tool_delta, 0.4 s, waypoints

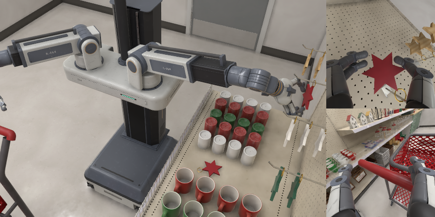R -693 830 793, 25 29 -92, -97 13 -22, 126, tips 0 -75 146, 12 74 147, -12 74 147. L 509 753 783, 82 54 19, 20 -58 79, 56, tips 0 38 139, 12 -34 135, -12 -36 136. Camera 1198, 0 71 70, 100 0 0

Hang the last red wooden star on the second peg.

L510494485502500506501t500500497i500498501m500500500
